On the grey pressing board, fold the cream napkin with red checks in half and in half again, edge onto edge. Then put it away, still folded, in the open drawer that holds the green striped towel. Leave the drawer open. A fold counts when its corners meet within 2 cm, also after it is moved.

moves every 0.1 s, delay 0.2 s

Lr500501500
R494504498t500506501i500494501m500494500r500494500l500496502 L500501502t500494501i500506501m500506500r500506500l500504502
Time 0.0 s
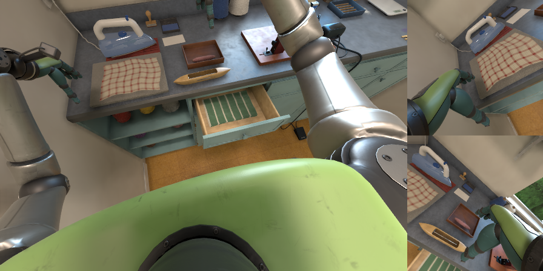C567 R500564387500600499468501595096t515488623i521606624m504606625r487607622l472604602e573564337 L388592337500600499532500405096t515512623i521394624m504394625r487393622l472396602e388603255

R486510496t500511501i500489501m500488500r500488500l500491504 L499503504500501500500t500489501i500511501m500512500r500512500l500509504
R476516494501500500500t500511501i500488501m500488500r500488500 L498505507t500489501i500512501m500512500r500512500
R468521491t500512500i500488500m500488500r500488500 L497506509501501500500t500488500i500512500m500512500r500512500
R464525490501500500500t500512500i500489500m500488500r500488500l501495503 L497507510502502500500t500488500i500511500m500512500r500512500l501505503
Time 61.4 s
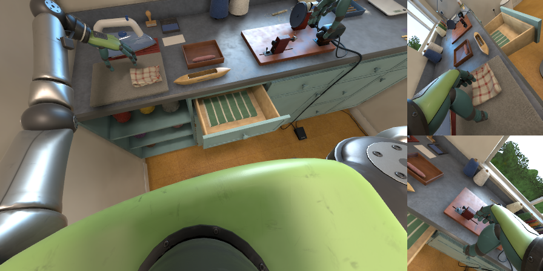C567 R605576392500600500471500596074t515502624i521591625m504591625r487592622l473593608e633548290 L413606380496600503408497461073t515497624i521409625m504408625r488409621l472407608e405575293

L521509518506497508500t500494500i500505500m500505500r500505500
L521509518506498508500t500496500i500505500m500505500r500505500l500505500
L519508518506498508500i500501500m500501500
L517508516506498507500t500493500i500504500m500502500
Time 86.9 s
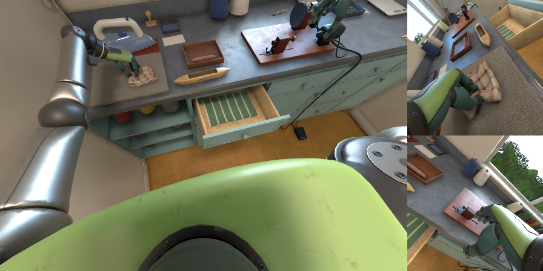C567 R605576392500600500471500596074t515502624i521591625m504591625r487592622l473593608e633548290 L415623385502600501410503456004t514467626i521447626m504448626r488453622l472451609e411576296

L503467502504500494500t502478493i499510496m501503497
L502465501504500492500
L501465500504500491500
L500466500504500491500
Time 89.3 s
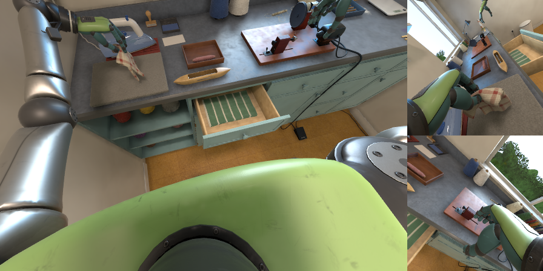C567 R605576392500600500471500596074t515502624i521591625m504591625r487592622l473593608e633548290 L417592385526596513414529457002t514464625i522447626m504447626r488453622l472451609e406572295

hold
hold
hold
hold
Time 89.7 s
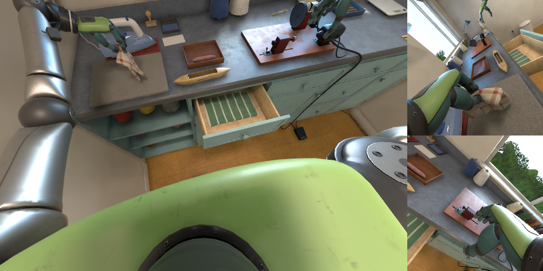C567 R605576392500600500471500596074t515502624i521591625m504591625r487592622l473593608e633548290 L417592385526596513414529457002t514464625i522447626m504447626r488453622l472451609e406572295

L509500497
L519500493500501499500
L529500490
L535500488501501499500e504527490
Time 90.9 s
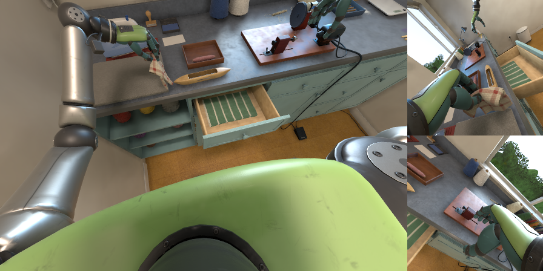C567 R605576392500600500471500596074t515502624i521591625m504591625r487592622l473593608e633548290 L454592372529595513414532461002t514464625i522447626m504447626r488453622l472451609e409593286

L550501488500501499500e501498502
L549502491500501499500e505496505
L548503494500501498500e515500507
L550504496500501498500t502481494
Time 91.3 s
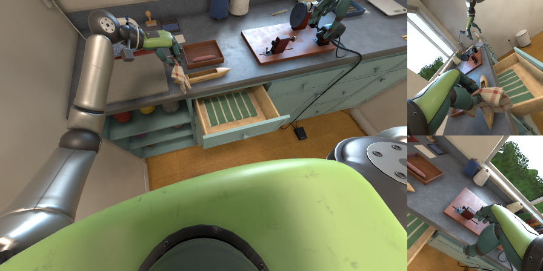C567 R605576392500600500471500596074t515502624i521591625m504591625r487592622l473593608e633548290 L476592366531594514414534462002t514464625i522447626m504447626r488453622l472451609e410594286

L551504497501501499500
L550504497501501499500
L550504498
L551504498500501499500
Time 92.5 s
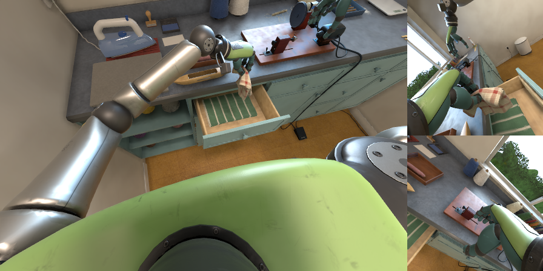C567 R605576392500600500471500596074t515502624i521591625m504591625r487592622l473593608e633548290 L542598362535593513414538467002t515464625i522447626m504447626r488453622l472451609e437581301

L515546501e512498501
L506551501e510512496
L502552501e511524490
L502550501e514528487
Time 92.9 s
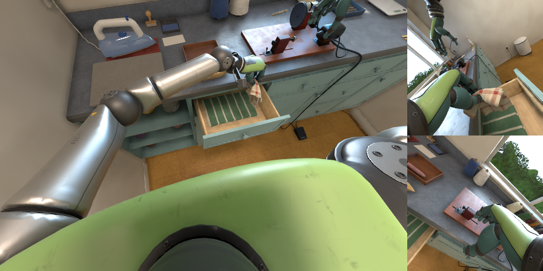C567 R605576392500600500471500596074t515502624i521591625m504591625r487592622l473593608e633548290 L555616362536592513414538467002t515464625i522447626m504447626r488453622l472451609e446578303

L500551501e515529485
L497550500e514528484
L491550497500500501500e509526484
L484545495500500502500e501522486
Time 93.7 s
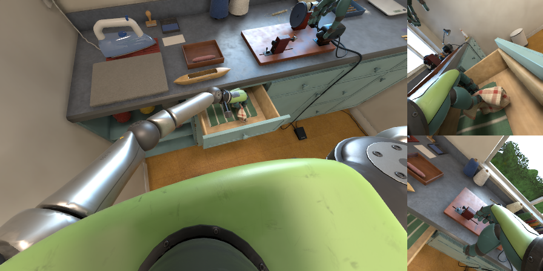C567 R605576392500600500471500596074t515502624i521591625m504591625r487592622l473593608e633548290 L549656360534593513413536466002t515464625i522447626m504447626r488453622l472451609e452597292

L483520495496500509500e497497503
L487515497497500508500e500499501
L493508498
hold
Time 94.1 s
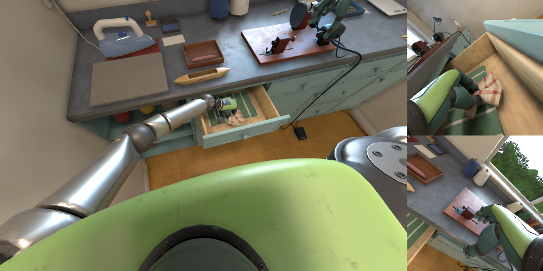C567 R605576392500600500471500596074t515502624i521591625m504591625r487592622l473593608e633548290 L538668357522597509409524465002t515464625i522447626m504447626r488453622l472451609e448599291

hold
hold
L496500499t502485495i499508497m500503498r500497500l499498500
L492500497t501498498i500496500m500493500r499489501l498490501
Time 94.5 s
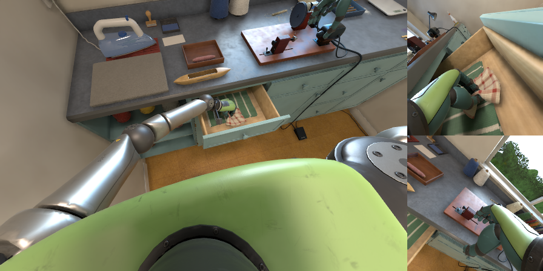C567 R605576392500600500471500596074t515502624i521591625m504591625r487592622l473593608e633548290 L536670356519598507409520465002t515464625i522447626m504447626r488453622l472451609e448599291

L490500496t500513499i500482500m500482500r499479501l498477501
L492500496t500519499i499479499m500479500r500478500l500476500
L492500497t500520500i499482499m500484499r501485499
L494498498t500511500r501492499l501492499
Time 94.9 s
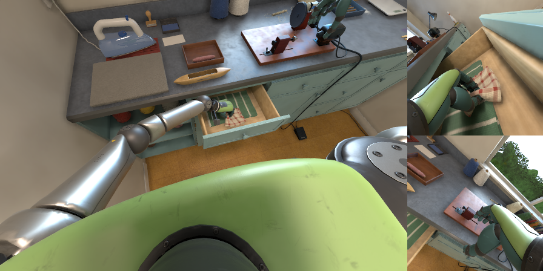C567 R605576392500600500471500596074t515502624i521591625m504591625r487592622l473593608e633548290 L533670355519598507409520464017t515468624i522437626m504436626r487438623l470436611e444599291

L496491499t500504500m500497500r500494499l501495499
L499481499
L499470499
L498463499t500499500l501499500
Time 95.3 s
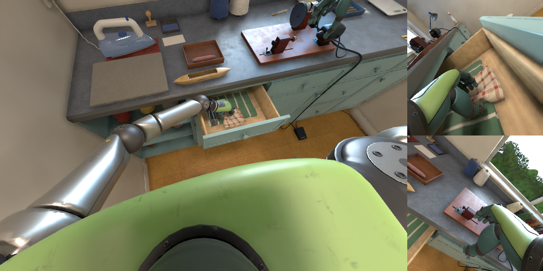C567 R605576392500600500471500596074t515502624i521591625m504591625r487592622l473593608e633548290 L531667354519598507409520465044t515483624i521424625m504424625r487425622l472423609e440599291

L496456499e480476512
L494454498e478474512
L491454496
L489454495
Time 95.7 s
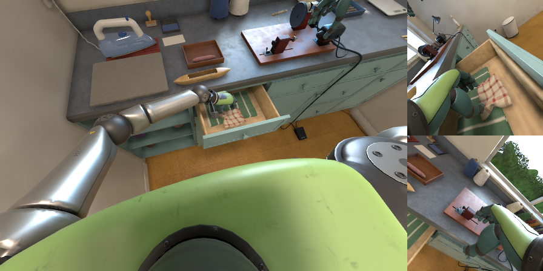C567 R605576392500600500471500596074t515502624i521591625m504591625r487592622l473593608e633548290 L529648354518598508409520464044t515483624i521424625m504423626r487424621l473421609e429588297

L487454495499501500500
L487454495
L488455495e482475504
L489458495e484475504
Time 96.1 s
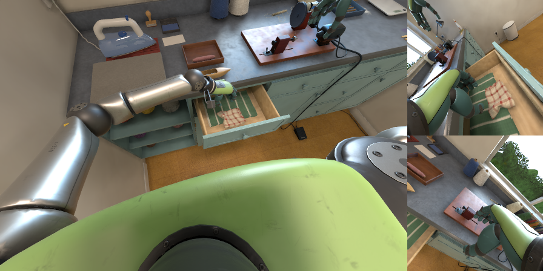C567 R605576392500600500471500596074t515502624i521591625m504591625r487592622l473593608e633548290 L524630352518598507409520465044t515483624i521424625m504423626r487424621l473421609e422581298

L491464497
L493474498
L496486498
hold
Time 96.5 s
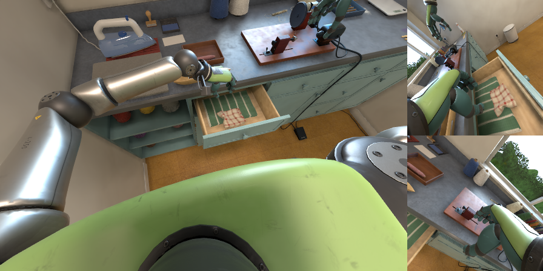C567 R605576392500600500471500596074t515502624i521591625m504591625r487592622l473593608e633548290 L520613350519598507409520465044t515483624i521424625m504423626r487424621l473421609e415572299

hold
hold
hold
R496503498500497500500t500504500i500497500m500497500r500498500l500494501 L498500500
R491506495501493500500t500510500i500492500m500492500r500492500l500491501 L496499499
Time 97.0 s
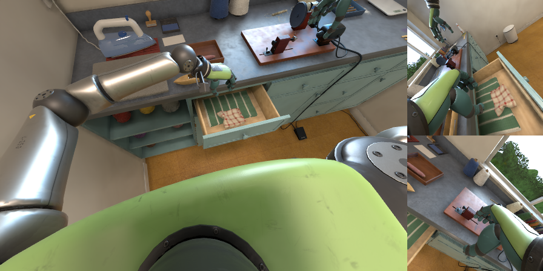C567 R605576392500600500471500596074t515502624i521591625m504591625r487592622l473593608e633548290 L519611350519598507408520465044t515483624i521424625m504423626r487424621l473421609e414570299

R487509492501490499500t500512500i500488500m500488500r500489500l500492501 L494498498
R484511490501487499500t500504500i500499500m500499500r500493500l500498500 L494498498
R481513489501485500500t500508500i500497500m500499500r500494500l500497500 L494498498
R479514488501484500500t499502500i500497500m500496500l500497500 L493498498
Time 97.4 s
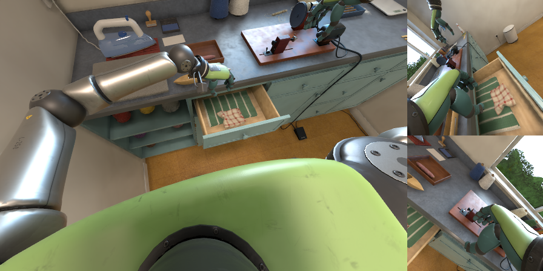C567 R601579390501600501460499592055t515512624i521582625m504582626r487583622l473584609e634547288 L517610349519598507408520465044t515483624i521424625m504423626r487424621l473421609e412570299

R478515487502483500500t500503500i500497500m500497500 L492498498
R477515487502483500500t500507499i500494499m500495499 L491498498
R478515487502483499500t500499500i500499500m500499500 L490497498
R478515487501483499500t500505500i500497500m500497500 L490497498
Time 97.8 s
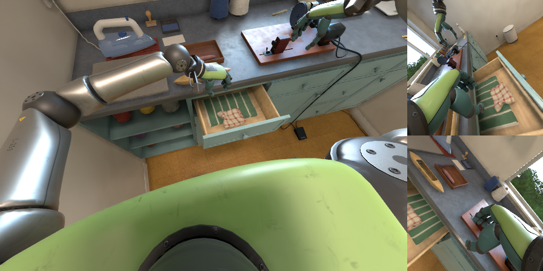C567 R591585384500600504439497579050t515515624i521580625m504580626r487579622l473581609e635547286 L514609348519598507408520465044t515483624i521424625m504423626r487424621l473421609e409570298

R477515487501482500500t500497500i500501500m500499500 L489497497
R478515488502483500500t500498500 L488497496
R479515487502483500500i500501500 L488497497
R479515487501483500500 L488496497
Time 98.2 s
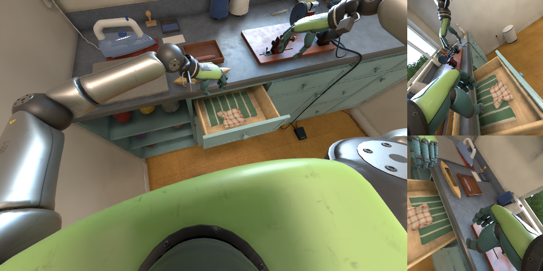C567 R582591379500600507420496560045t515518624i521578625m504578625r487579622l473581609e635547285 L509608347519598507408520465044t515483624i521424625m504423626r487424621l473421609e405569296

R479518488501483499500 L486496496
R479521488502482499500 L485496496e487495493
R479528487502483500500 L486497496e488495494
R477536485501483500500 L487497497
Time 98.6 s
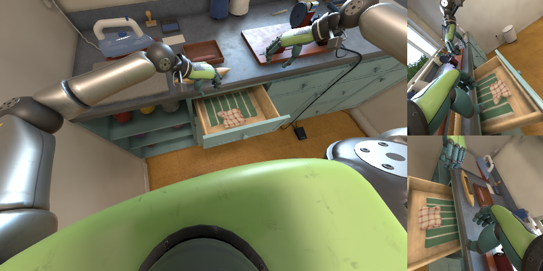C567 R572599373499600509407495537048t515516624i521579625m504578625r487579622l473581609e634549287 L504606346519598507409520465044t515483624i521424625m504423626r487424621l473421609e400569293

R477539485502483500500e495508510 L487496497
R479539486502483500500 L488496497
R480539487502483500500 L489497497
R480541487502483500500 L489497497
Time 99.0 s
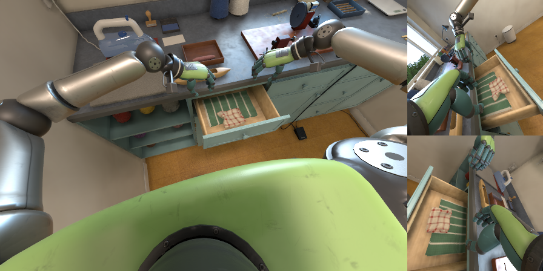C567 R563614367496599512401495512048t515516624i521579625m504578625r487579622l473581609e633553291 L498605344519598507408520465044t515483624i521424625m504423626r487424621l473421609e395567290

R483539489502485500500 L490497497
R486540491502487500500 L491497498
R488544494502492500500 L492498498
R489546497503496500500 L493498498
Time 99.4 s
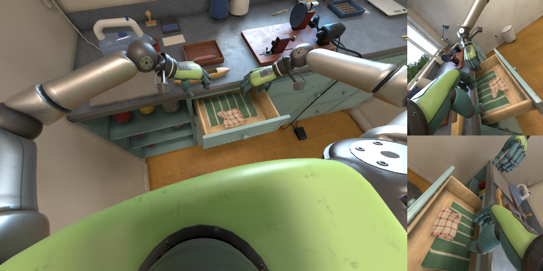C567 R554631362493599513401494488048t515516624i521579625m504578625r487579622l473581609e629559296 L493603343519598507408520465044t515483624i521424625m504423626r487424621l473421609e392567287

R491546501503498501500 L493498498
R492545505e486522511 L494499498
R493540509 L495499499
R494530511501500500500 L495499499
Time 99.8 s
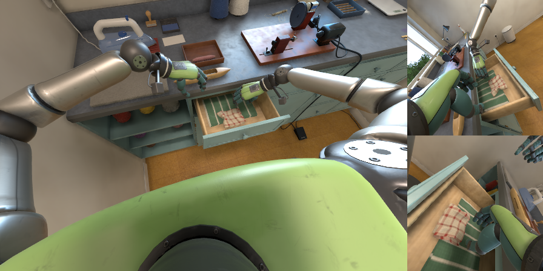C567 R549654362491598516402494481048t515516624i521579625m504578625r487579622l473581609e622571302 L490603342519598507408520465044t515483624i521424625m504423626r487424621l473421609e389566285

R496523509 L495499499
R497516507 L496499499
R498508503
R500502501
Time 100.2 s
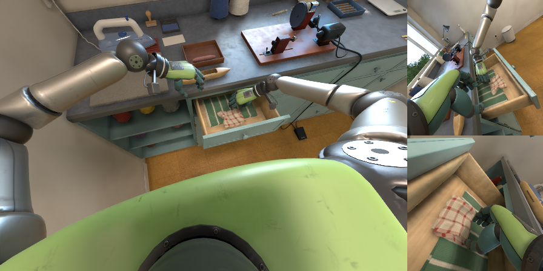C567 R548664365491598517402494481048t515516624i521579625m504578625r487579622l473581609e618577304 L488602341519598507408520465044t515483624i521424625m504423626r487424621l473421609e388566284

hold
R500500500
R499501500
R497505502
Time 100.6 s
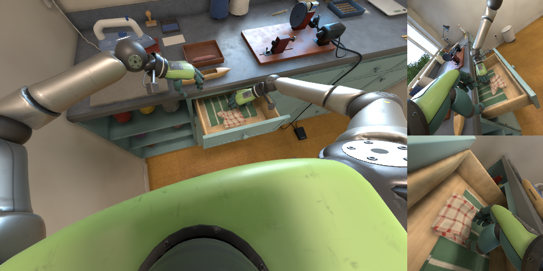C567 R547665366491598517402494481048t515516624i521579625m504578625r487579622l473581609e616579305 L488602341519598507408520465044t515483624i521424625m504423626r487424621l473421609e387566284

R496510503
R496514503
R497515502
R499512502
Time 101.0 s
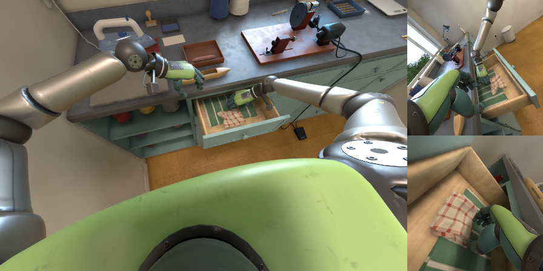C567 R546668367491598517402494481048t515516624i521579625m504578625r487579622l473581609e615581306 L488602341519598507408520465044t515483624i521424625m504423626r487424621l473421609e387566284

R500508501
R500505500500500499500
hold
hold
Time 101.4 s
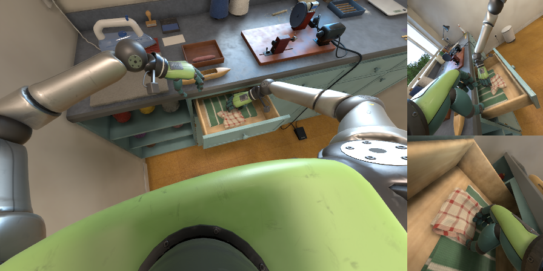C567 R546673367491598517402494481048t515516624i521579625m504578625r487579622l473581609e612584307 L488602341519598507408520465044t515483624i521424625m504423626r487424621l473421609e387566284

hold
R501501500
R500502500
R500502500
hold
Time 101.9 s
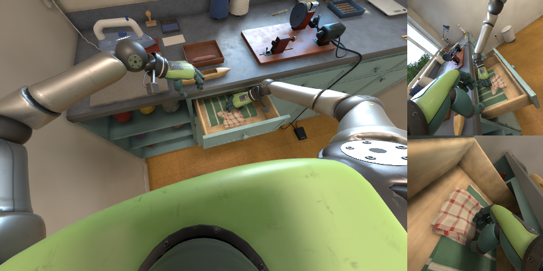C567 R546674367492598517402495481048t515516624i521579625m504578625r487579622l473581609e612584307 L488602341519598507408520465044t515483624i521424625m504423626r487424621l473421609e387566284

hold
hold
R500502500
R500503500
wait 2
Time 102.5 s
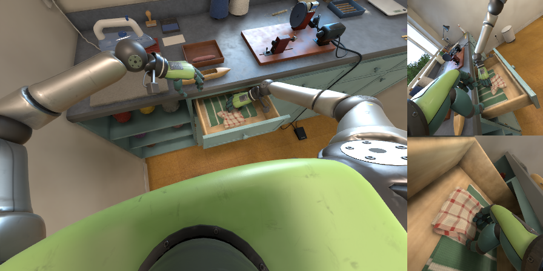C567 R546674367491598517402495481048t515516624i521579625m504578625r487579622l473581609e612585307 L488602341519598507408520465044t515483624i521424625m504423626r487424621l473421609e387566284

R499502500500500501500t500505500i500495500m500495500r500495500l500494500
R498503499500500503500t500510500i500490500m500490500
R497503499t500505500i500498500m500499500r500494500l500495500
R497503499499499501500t501511499i500495500m500499500r500494500l500495500
R497503499499499501500t502515497i500493498m500498499r500494500l500494500
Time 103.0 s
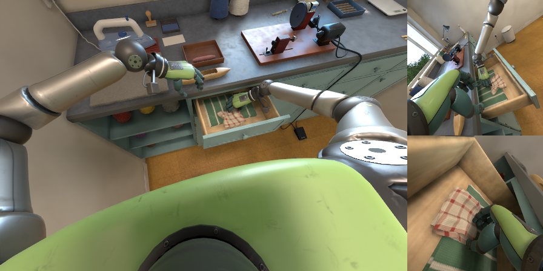C567 R545674367489598517402492481038t514520624i521573625m504572625r487575622l473576609e611586306 L488602341519598507408520465044t515483624i521424625m504423626r487424621l473421609e387566284

R497503499500500502500i500493499
R498502499t502510498i500494499m500496499r500497500l500497500
R498502499499500501500t501505499i500495500m500497500r500497500l500497500
Rt501504500m500497500r500497500l500497500
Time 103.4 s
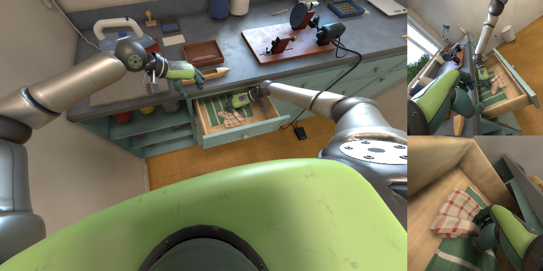C567 R544674367488598516402491481023t515532622i521568624m504570624r487569622l472571609e611586306 L488602341519598507408520465044t515483624i521424625m504423626r487424621l473421609e387566284

R500501499500500500500i500496500m500497500r500497500l500497500
Rm500497500r500497500l500497500
Rt500500501r500496500l500497500
Rt500498501i500498500l500497500
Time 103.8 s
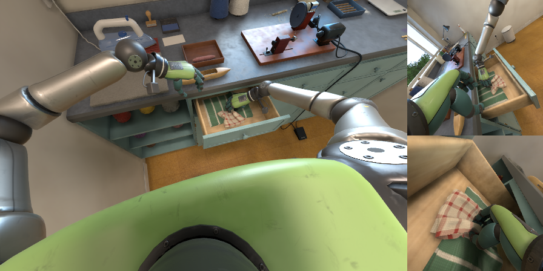C567 R543674367486598516402490481015t516536622i521565625m504566624r487565622l472567609e611587306 L488602341519598507408520465044t515483624i521424625m504423626r487424621l473421609e387566284

R501502500t500497501i500499500
R502502500t500494501i500502500m500503501r500503500l500503501
R503502500500500499500t500487502i500508501m500509501r500510500l500511501
R504502501500500498500t500483502i500512501m500512501r500512500l499515500e501496503
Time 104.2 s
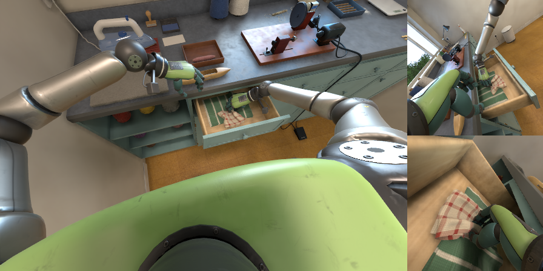C567 R543674367486598516402489481016t515534623i521565625m504565624r487562622l472564609e611587306 L488602341519598507408520465044t515483624i521424625m504423626r487424621l473421609e387566284

R504502501t500483501i501512500m500510500r500510500l501511499
R504503500501500498500t500484501i501510500r500508500l501507499
R504503500t501486500
R504503500500500499500t502488500i500504500
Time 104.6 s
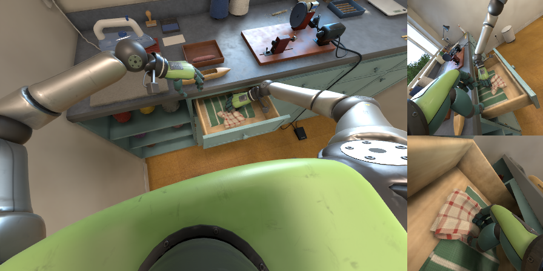C567 R544674367488598516402491481040t514522624i521577625m504577625r487574622l472578609e611585307 L488602341519598507408520465044t515483624i521424625m504423626r487424621l473421609e387566284

R503503500t502490500i500502500
hold
Rt502498501r500499500l500498500
Rt501507500i500497500m500499500r500496500l500496500
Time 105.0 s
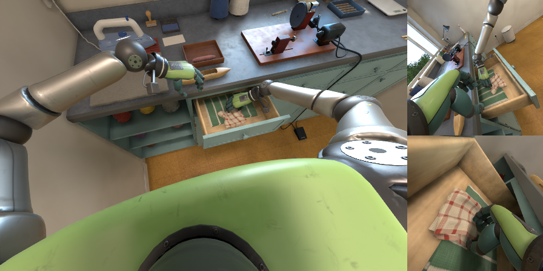C567 R545674367489598517402493481051t514514624i521581625m504578625r487578622l473580609e611585307 L488602341519598507408520465044t515483624i521424625m504423626r487424621l473421609e387566284

Rt502513499i500494499m500497499
Rt502516498i500492499m500496499
Rr500498500l500498500
R500502499t501506500m500497500r500497500l500497500
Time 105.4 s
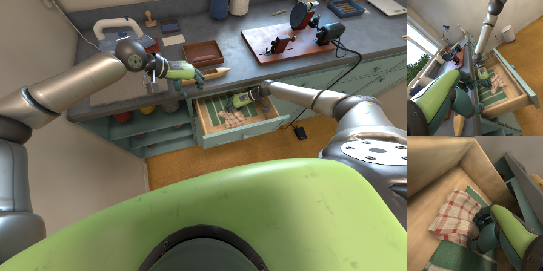C567 R546674368490598517402493481042t514520623i521577625m504576625r487575622l473577609e612585307 L488602341519598507408520465044t515483624i521424625m504423626r487424621l473421609e387566284

Rt500500501r500496500l500496500
Rt500497501r500496500l500496500
Ri500498501m500499501l500497500
Rt500496501i500499501r500498500l500498500
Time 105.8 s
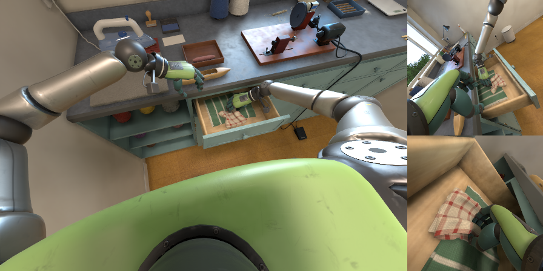C567 R545674367489598517402493481030t515528623i521574625m504573624r487571622l473573609e611585307 L488602341519598507408520465044t515483624i521424625m504423626r487424621l473421609e387566284

Rt500496501
R501499500m500499500r500498500l500498500
R501495500i500499500
R501488500m500499500
R502481500
